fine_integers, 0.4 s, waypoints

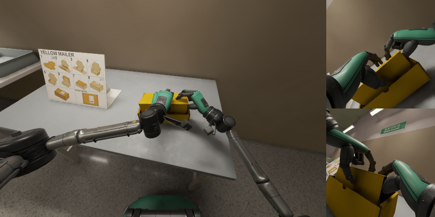R 546 -78 908, 52 73 -45, 49 18 85, 4, tips 12 35 124, 23 55 124, 6 55 123, -10 43 56, -22 42 51. L 516 -23 906, 53 -11 -84, -81 21 -54, 48, tips 17 -18 124, 23 -82 125, 6 -81 124, -10 -42 60, -22 -41 55. Base. Head 0 38. Camera 153 0 1267, 68 0 -73, 0 -100 0
54584,-7845,90815,11215,22804,15507,443,1161,3542,12374,2297,5505,12448,555,5465,12343,-997,4344,5590,-2214,4207,5095,51605,-2349,90583,-16607,21360,-6140,4829,1676,-1815,12409,2342,-8208,12506,585,-8079,12448,-1018,-4152,6049,-2189,-4055,5489,0,0,0,7,6640

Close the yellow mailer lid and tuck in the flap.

54484,-7831,90854,11215,22850,15497,1015,1214,3161,12336,2380,5861,12425,381,5897,12336,-1004,4359,5558,-2164,4160,5144,51781,-2196,90371,-16593,21315,-6140,3974,1576,-2211,12310,2342,-7708,12506,585,-7679,12448,-1040,-4175,5992,-2154,-4055,5500,-3,7,4,-2,6640
